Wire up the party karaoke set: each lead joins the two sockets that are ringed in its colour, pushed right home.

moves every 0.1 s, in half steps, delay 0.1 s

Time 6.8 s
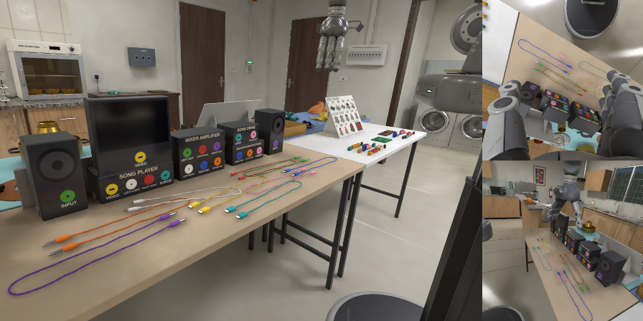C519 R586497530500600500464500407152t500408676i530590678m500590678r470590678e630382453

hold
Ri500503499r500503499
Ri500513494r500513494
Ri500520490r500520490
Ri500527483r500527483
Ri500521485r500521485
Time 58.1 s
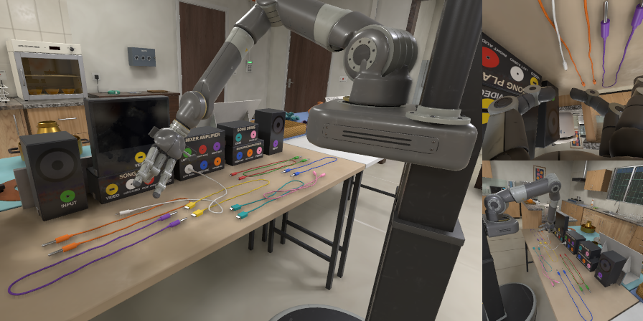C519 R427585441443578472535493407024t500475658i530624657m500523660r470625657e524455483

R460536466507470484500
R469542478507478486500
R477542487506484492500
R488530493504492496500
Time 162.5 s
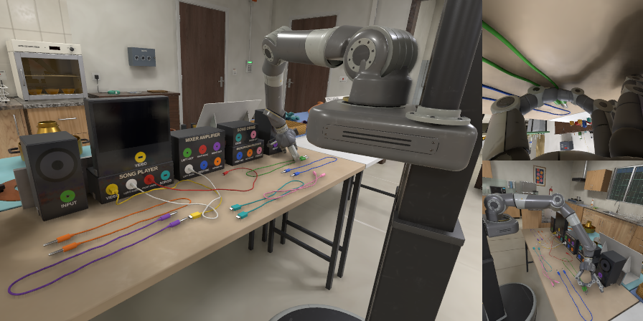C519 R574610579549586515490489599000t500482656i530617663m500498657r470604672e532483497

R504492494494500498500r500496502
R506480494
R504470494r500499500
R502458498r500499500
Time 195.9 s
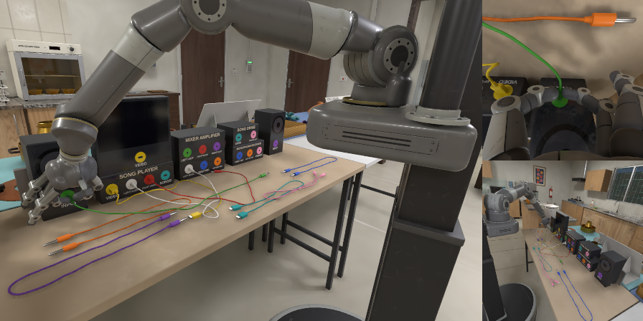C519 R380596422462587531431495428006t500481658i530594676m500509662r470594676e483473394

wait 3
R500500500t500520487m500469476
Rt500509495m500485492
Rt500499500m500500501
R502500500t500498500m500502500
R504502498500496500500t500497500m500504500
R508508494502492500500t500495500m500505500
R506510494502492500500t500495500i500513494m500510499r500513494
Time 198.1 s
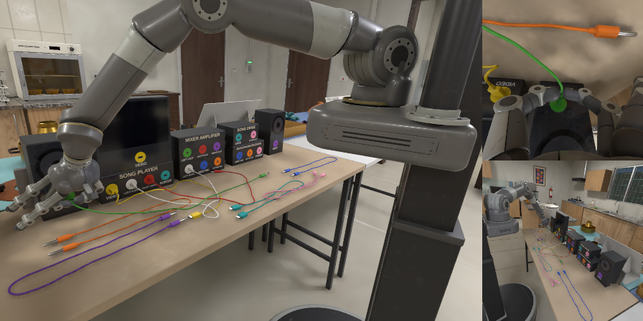C519 R382598421460587530435496424004t500482658i530624657m500510660r470624657e483472393

R500500500t500512495i500493505m500486491r500496504
Rt500515492i500493506m500482487r500493506
Rt500514492i500492506m500481487r500492506
R498500500t500516491i500492506m500478485r500492506
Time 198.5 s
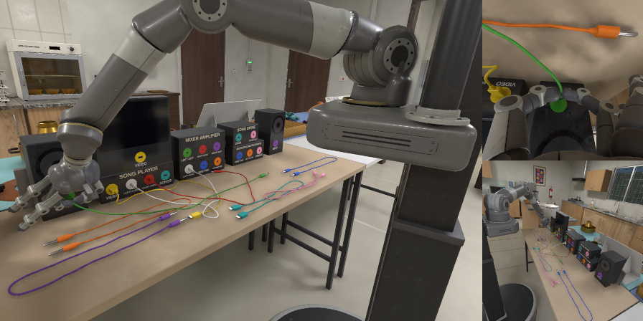C519 R382598421460587530435496424000t500484657i530618662m500508659r470619661e483473393

R494500502t500518489i500492506m500475482r500492506
R494500506t500519488i500492505m500473480r500492505
R497498510t500521486i500492505m500470476r500492505
R495500512t500521486i500492505m500469476r500492505
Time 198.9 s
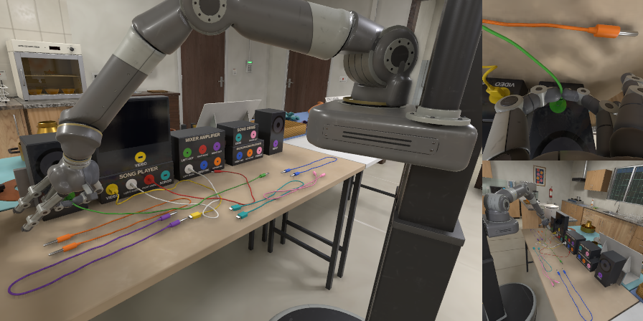C519 R381599421460587530435496424000t500486657i530609669m500508659r470609668e483473393

R493502510i500492505r500492505
R491502511i500491504r500492505
R489500511i500494503r500492504
R489498511i500495502
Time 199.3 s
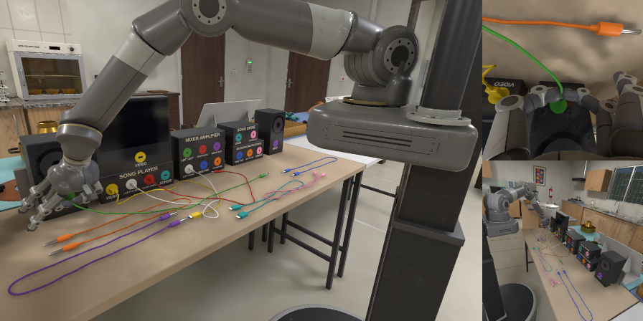C519 R381599421460587530435496424000t500486656i530598675m500508658r470600674e483474394

R489496511
R489496515
R491496517
R493498516
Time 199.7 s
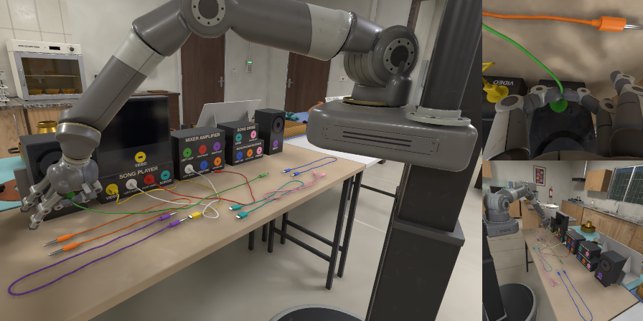C519 R380599423460587530435496424000t500486657i530595676m500508658r470596676e482474395

R493498516
R493498514
R491496517
hold
hold
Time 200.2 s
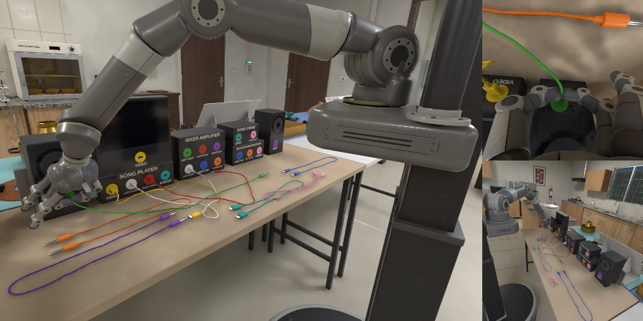C519 R379599423460587530435496424000t500486656i530595676m500508658r470596676e482475396

R489494519
R487494523
R485494525
R486492529
R486492529
R486492531
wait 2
R489494523
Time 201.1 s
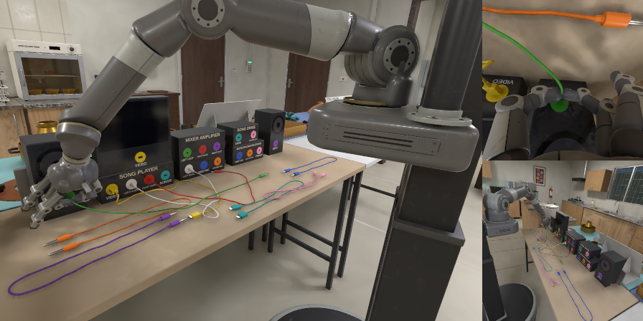C519 R379599423460587530435496424000t500487656i530595676m500508658r470596676e482475396

R493496514
R498496508
R500498502
R502500500
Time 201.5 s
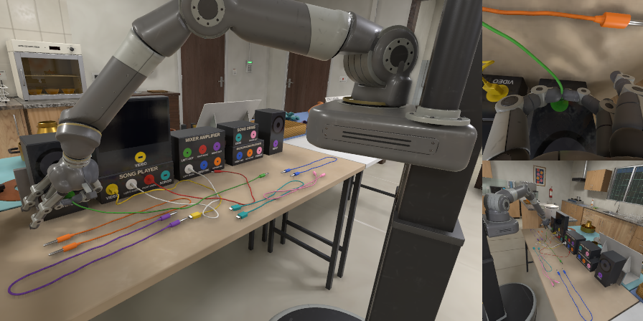C519 R380599423460586530435496424000t500486656i530595676m500508658r470596676e482475395

R504500498
hold
R502500498
hold
hold
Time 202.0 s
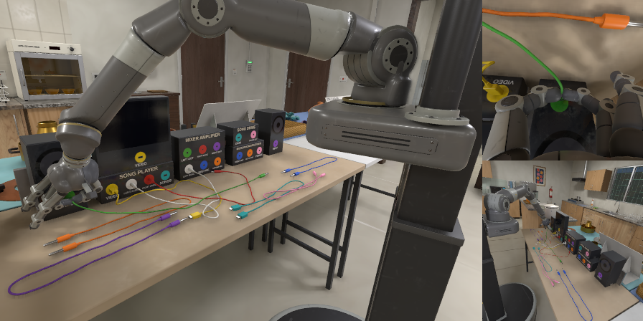C519 R380599423460587530435496424000t500486657i530595676m500508659r470596676e482474395

R498498500
R494498502
R494496508
R495496514
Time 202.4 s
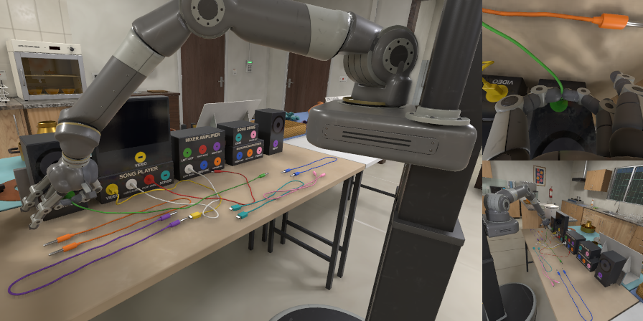C519 R379599423460587530435496424000t500486657i530595676m500508659r470596676e482475395

R495496516
R493498518
R491496519
R487496523
